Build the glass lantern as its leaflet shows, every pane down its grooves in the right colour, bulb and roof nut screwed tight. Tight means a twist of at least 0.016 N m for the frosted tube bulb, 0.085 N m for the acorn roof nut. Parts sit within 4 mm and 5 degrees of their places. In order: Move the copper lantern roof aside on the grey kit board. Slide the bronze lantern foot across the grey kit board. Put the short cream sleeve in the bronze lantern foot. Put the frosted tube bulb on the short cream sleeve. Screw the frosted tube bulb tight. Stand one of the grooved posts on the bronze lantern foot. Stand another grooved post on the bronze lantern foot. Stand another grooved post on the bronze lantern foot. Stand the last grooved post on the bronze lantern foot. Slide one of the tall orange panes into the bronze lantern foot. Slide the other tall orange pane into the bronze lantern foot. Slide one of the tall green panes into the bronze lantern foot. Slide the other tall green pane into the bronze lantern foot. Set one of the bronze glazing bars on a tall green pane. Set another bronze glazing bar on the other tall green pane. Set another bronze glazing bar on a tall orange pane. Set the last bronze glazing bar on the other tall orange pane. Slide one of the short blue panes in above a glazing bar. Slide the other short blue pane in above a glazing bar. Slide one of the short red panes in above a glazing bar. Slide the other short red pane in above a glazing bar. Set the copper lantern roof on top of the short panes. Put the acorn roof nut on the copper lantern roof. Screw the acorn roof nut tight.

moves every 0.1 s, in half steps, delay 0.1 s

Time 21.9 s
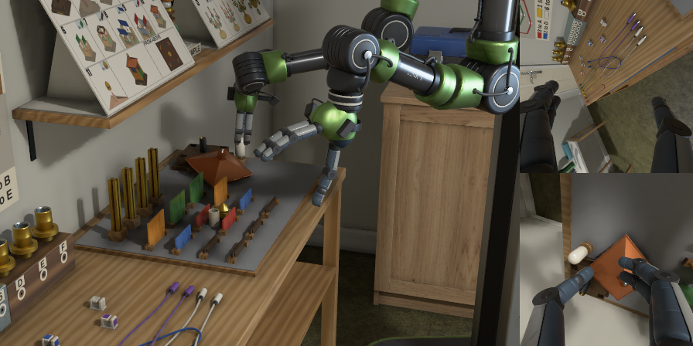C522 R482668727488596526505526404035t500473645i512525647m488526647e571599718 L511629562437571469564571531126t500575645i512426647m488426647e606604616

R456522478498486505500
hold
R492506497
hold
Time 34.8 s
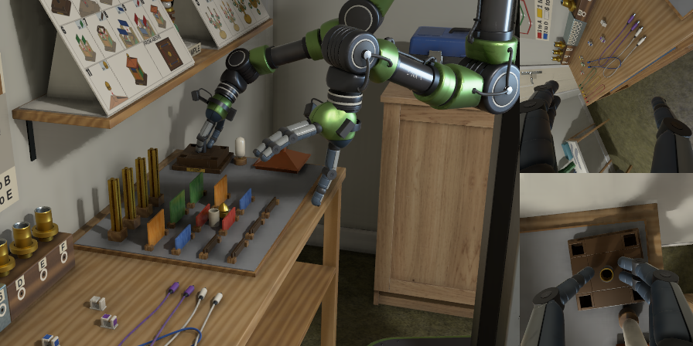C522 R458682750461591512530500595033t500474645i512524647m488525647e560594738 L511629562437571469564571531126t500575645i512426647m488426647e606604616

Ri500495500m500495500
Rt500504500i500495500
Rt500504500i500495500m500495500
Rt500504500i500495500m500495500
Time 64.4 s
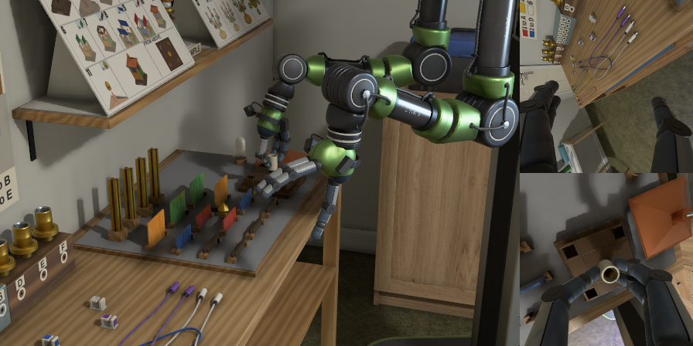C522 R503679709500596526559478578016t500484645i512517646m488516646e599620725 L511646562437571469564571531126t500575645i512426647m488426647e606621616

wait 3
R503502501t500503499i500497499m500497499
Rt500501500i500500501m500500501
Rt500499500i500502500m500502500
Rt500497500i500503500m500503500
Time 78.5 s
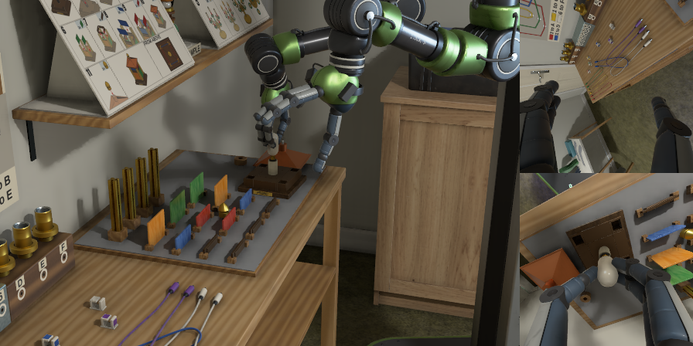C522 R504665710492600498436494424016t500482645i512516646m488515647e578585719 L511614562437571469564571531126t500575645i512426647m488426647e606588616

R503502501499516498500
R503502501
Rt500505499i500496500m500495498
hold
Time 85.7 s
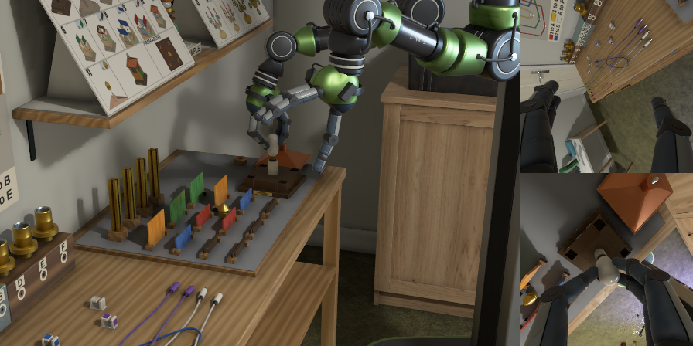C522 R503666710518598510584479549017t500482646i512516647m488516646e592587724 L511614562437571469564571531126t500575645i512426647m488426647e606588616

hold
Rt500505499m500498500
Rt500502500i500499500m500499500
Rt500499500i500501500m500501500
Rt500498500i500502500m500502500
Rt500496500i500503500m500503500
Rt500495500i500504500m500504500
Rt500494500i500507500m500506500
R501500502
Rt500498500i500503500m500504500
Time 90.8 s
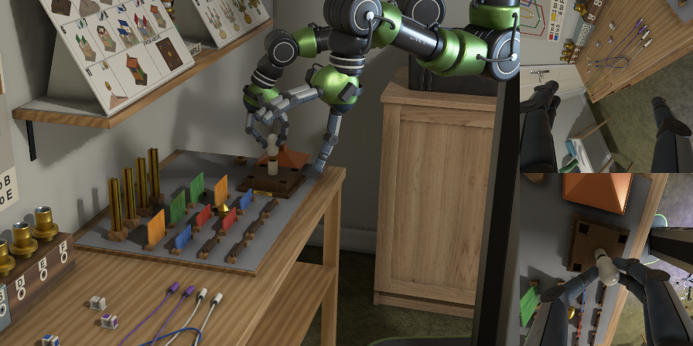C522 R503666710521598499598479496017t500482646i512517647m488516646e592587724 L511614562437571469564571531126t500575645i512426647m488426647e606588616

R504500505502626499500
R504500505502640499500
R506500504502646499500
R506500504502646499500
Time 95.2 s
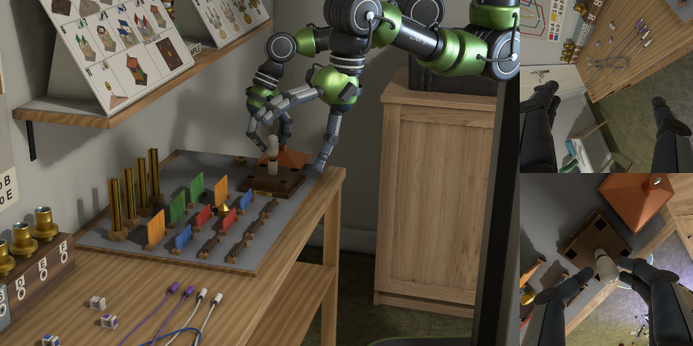C522 R504666710518598512582479554033t500474646i512525646m488524647e592587724 L511613562437571469564571531126t500575645i512426647m488426647e606588616

R506500498500386500500
R506500498498368501500
R506500498498358501500
R504498500498354501500
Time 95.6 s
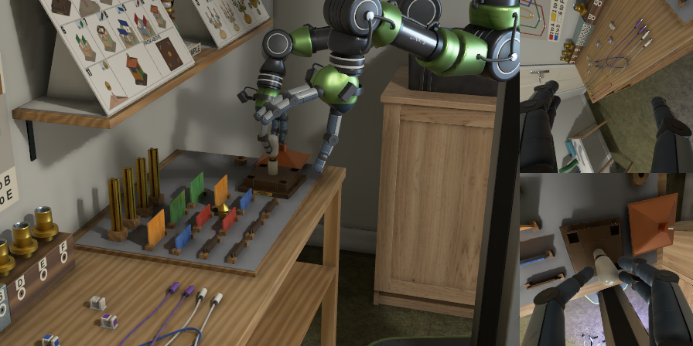C522 R504666710507598521532478592033t500474646i512525646m488524647e590587724 L511614562437571469564571531126t500575645i512426647m488426647e606588616

R504498500497354499500
R505498502499354498500
R505498502499354498500
R505498502499354498500
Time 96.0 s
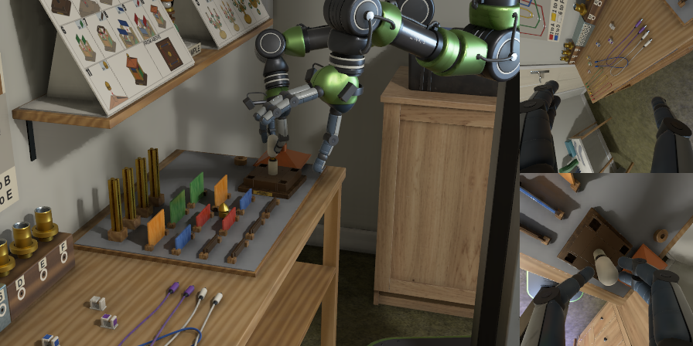C522 R504666710489598519451478585033t500474646i512525646m488524647e586587724 L511614562437571469564571531126t500575645i512426647m488426647e606588616

R506500504499356498500
R503498503499356498500
R504500505499356498500
R502500504499354498500
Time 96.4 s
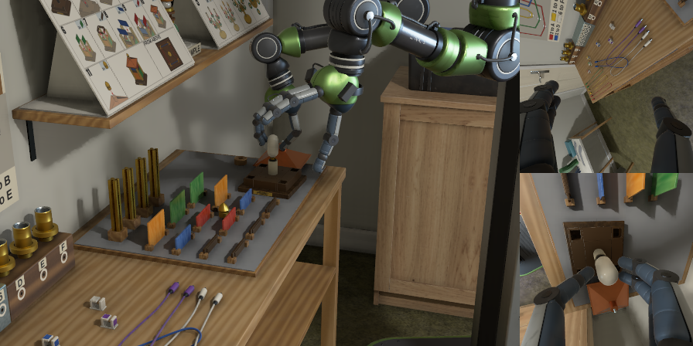C522 R504666710479598504404478519033t500474646i512525646m488524647e583586723 L511614562437571469564571531126t500575645i512426647m488426647e606588616

R502498504500354500500
R500498504502354499500
R500498504502356499500
R500498504502356499500
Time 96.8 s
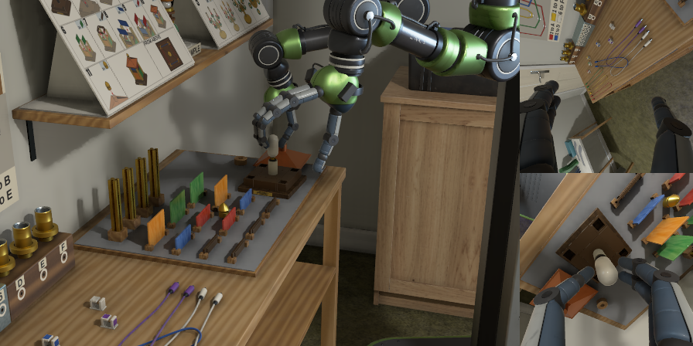C522 R504666711483598487422478441033t500474646i512525646m488524647e582586722 L511614562437571469564571531126t500575645i512426647m488426647e606588616

R500498504502354499500
R499500503500354500500
R498500501501354502500
R498498501501354502500
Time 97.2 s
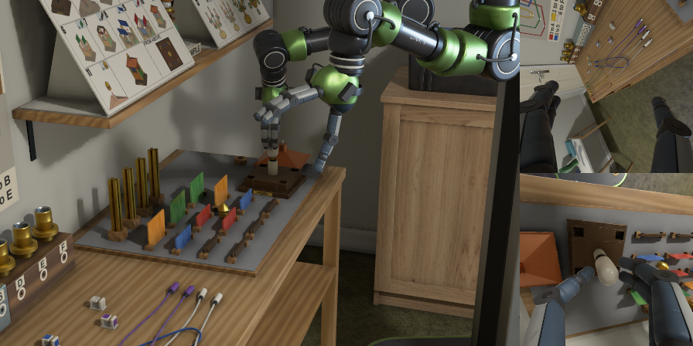C522 R504666711499598478493478403033t500474646i512525646m488524647e585587722 L511614562437571469564571531126t500575645i512426647m488426647e606588616

R500498500501354502500
R497498499501354502500
R499500498501354502500
R499500498501360502500
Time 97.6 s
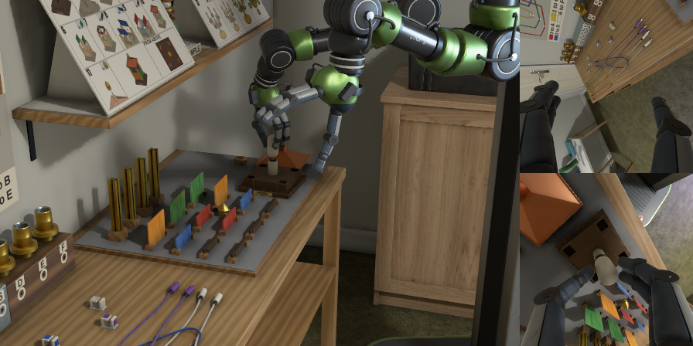C522 R504666710516598485569478431033t500474646i512525646m488524647e589587723 L511614562437571469564571531126t500575645i512426647m488426647e606588616

R499498498499366503500
R497498499500394504500t500506500i500495500m500495500
R498498501500434504500
Rt500506500
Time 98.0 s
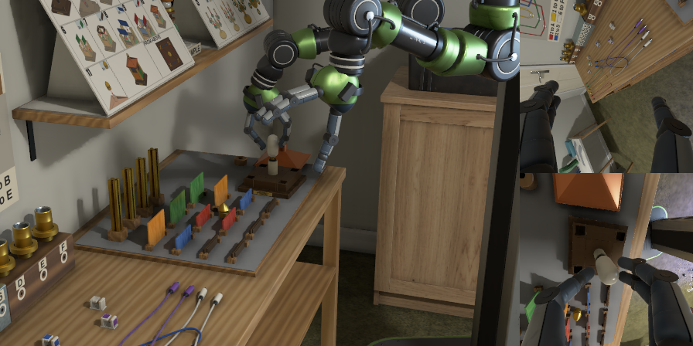C522 R503666710521598499597479493029t500476646i512523646m488523647e591587724 L511614562437571469564571531126t500575645i512426647m488426647e606588616

Rt500506500i500495500m500495500
Rt500506500i500495500m500495500
Rt500506500m500495500
Rt500502499i500499500m500499500
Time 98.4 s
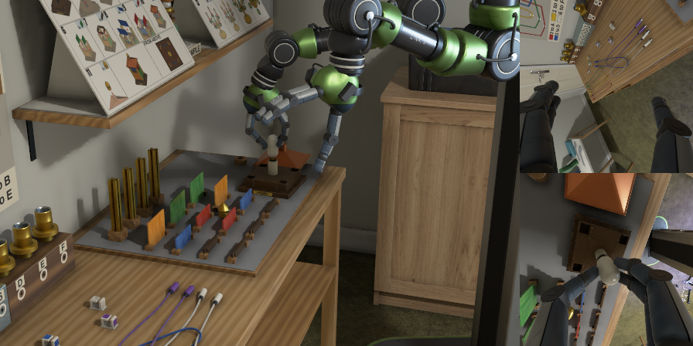C522 R503666710520598500598480501019t500482646i512518647m488518647e592587724 L511614562437571469564571531126t500575645i512426647m488426647e606588616

Rt500505498i500497499m500498499
Rt500506497i500496498m500496498
Rt500507497i500495498
R503500501500518500500t500507498
R503500503499550498500i500496499
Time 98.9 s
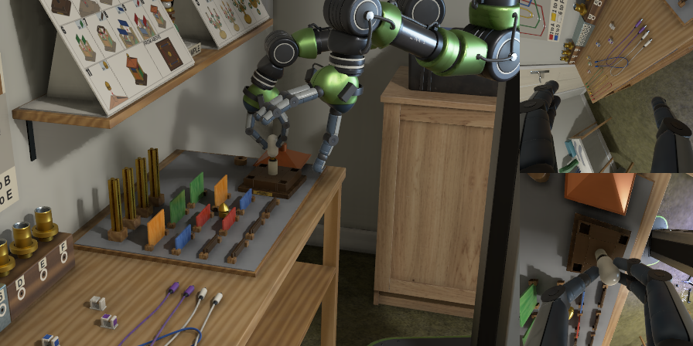C522 R503666710521598500598479501018t500482646i512518646m488517646e592588724 L511614562437571469564571531126t500575645i512426647m488426647e606588616

R504498505499586498500
R505500507500616500500
R507500506502634499500
R506500504502642499500
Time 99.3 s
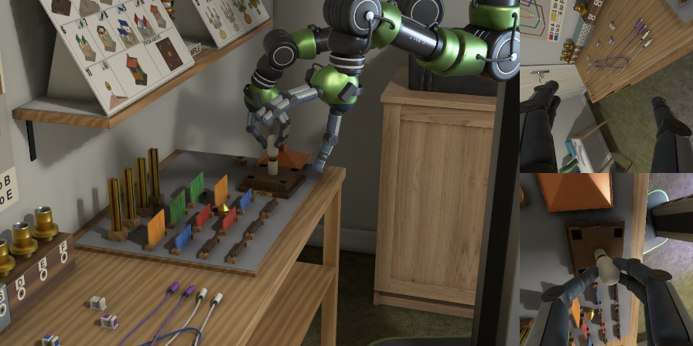C522 R503666711520598491590478462018t500482646i512517646m488517646e591587724 L511614562437571469564571531126t500575645i512426647m488426647e606588616

R508500503502646499500
R508500503502646499500
R509500501502648499500
R509500501502648499500
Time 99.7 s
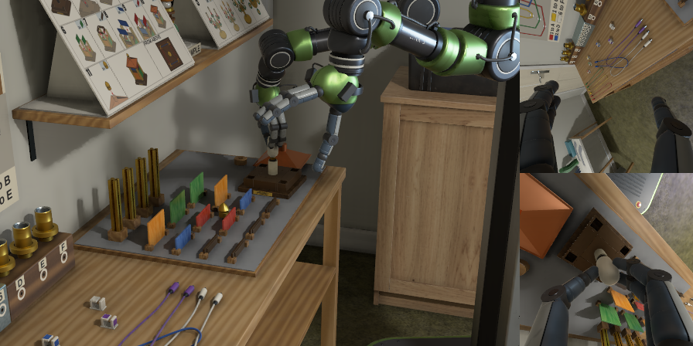C522 R504666711507598479533478408018t500482646i512517646m488517646e588587723 L511613562437571469564571531126t500575645i512426647m488426647e606588616

R508500499502646499500
R507500497501646497500
R505500496501646497500
R505500496499646498500
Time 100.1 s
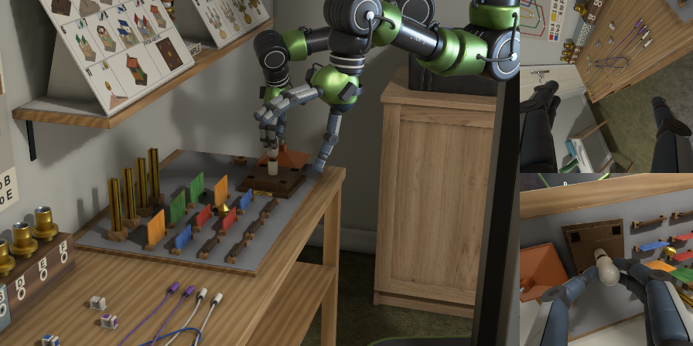C522 R504667711489598482452479415018t500482646i512517646m488517646e585586722 L511613562437571469564571531126t500575645i512426647m488426647e606588616

R504500494499646498500
R502500495499646498500
R499500494497646499500
R499500494497646499500
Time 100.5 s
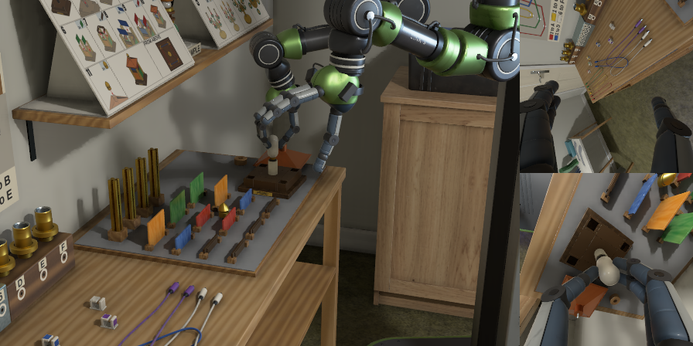C522 R505667710479598497405479479017t500482646i512517646m488517646e582586722 L511613562437571469564571531126t500575645i512426647m488426647e606588616

R498500494497646499500
R498500494497648499500
R496500495498648501500
R495500498498648501500
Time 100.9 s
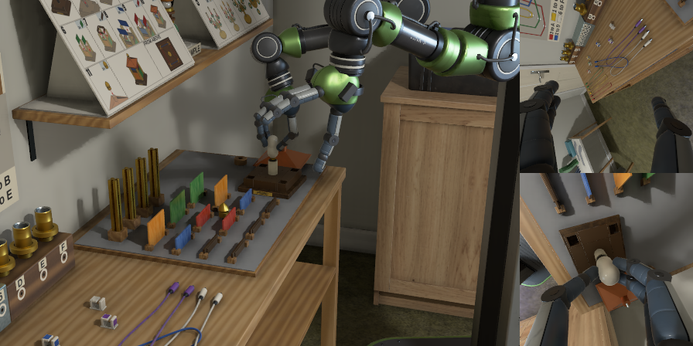C522 R505667710483598513421479558017t500482646i512517646m488516646e583586723 L511614562437571469564571531126t500575645i512426647m488426647e606588616

R495500498498648501500
R494500501498648501500
R494500502499646503500
R495500504499646503500
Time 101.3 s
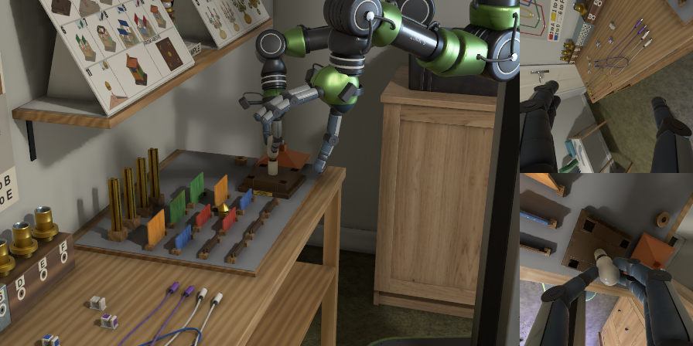C522 R504667709500598522492478597017t500482646i512517646m488517646e586587724 L511614562437571469564571531126t500575645i512426647m488426647e606588616

R495500504499644503500
R498500505499636503500
R497500503500608504500
R499500503500566504500
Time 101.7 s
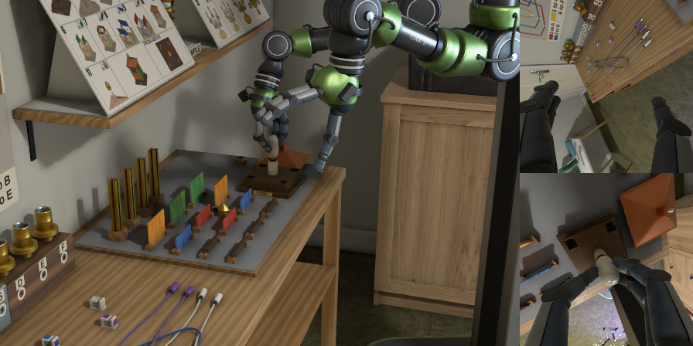C522 R504667710516598515566478572018t500482646i512517646m488517646e590587724 L511614562437571469564571531126t500575645i512426647m488426647e606588616

Rm500499500
hold
hold
R503500501502502499500
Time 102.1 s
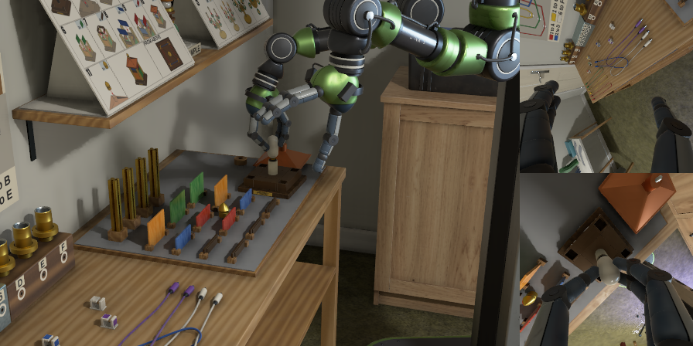C522 R503667710518598510584480550017t500483646i512517646m488517646e592587724 L511613562437571469564571531126t500575645i512426647m488426647e606588616

hold
hold
Rm500496499
Rt500505498i500497499m500497499
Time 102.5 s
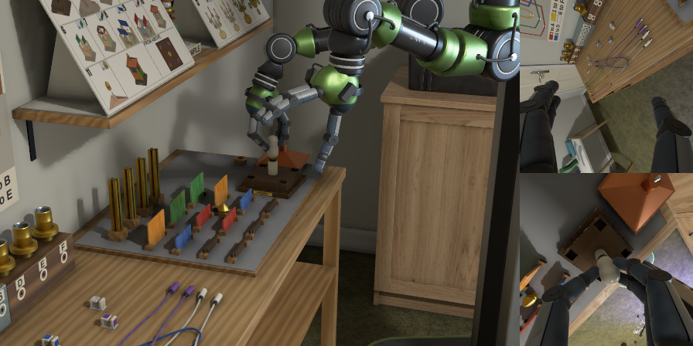C522 R503667710518598511584479549017t500483646i512517646m488517646e591587724 L511614562437571469564571531126t500575645i512426647m488426647e606588616

Rt500502500i500499500m500499500
R503502503t500499500i500501500m500501500
Rt500498500i500502500m500503500
Rt500497500i500504500m500504500
Rt500496500i500505500m500505500
Rt500492499i500506500m500506500
Rt500492499m500504500
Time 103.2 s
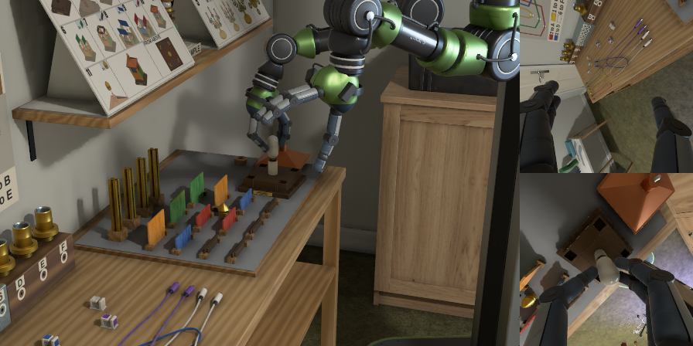C522 R503667710518598511584479549024t500479646i512521647m488521646e591587724 L511614562437571469564571531126t500575645i512426647m488426647e606588616

Rt500496499
Rt500499500
R500482500t500501500
R500460500i500499500m500499500
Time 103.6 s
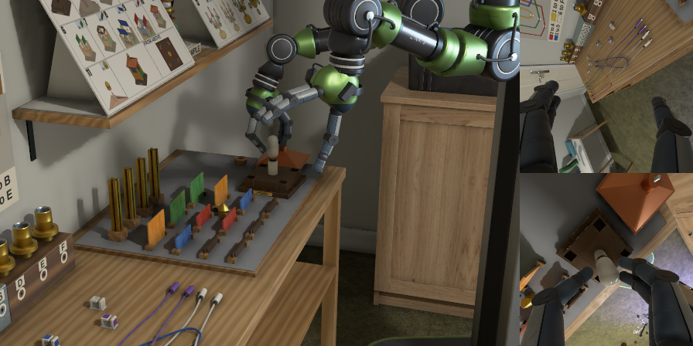C522 R503667710518598511584479549035t500473645i512525647m488525647e591587724 L511613562437571469564571531126t500575645i512426647m488426647e606588616

R501444506501496502500t500502500i500498500m500498500
R497440514505492507500t500501500i500499500m500499500
R491448534513482514500t500502500i500498500m500499500
R485460557524470525500t500501500i500499500
